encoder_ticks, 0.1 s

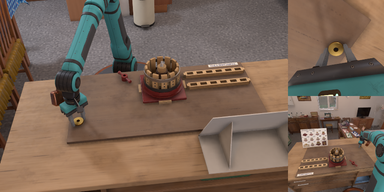R joints 14 10 101 0 68 121, 721 -163 31, 0 0 -100, 71 -71 0, 47. Camera 1721 183 1049, -75 -3 -66, 0 100 -4
2207,2165,3199,2050,2827,3426,47

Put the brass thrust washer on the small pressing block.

2197,2144,3181,2050,2865,3435,37
